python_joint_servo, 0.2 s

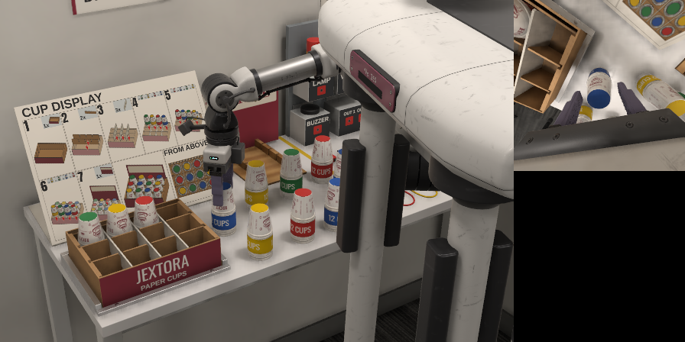R joints 19 101 -97 114 -82 79 32, 598 278 96, 0 1 -100, 88 -47 -1, 64. Torso joints 632. Base. Camera -751 534 869, 86 -21 -47, -25 -97 -1
arm.servo_j([0.331, 1.771, -1.685, 1.988, -1.428, 1.373, 0.551])
arm.gripper.move(0.064)
torso.move(0.632)
base.move(0.000, 0.000, 0.000)

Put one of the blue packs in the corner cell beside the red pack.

arm.servo_j([0.333, 1.773, -1.683, 1.989, -1.426, 1.375, 0.550])
arm.gripper.move(0.039)
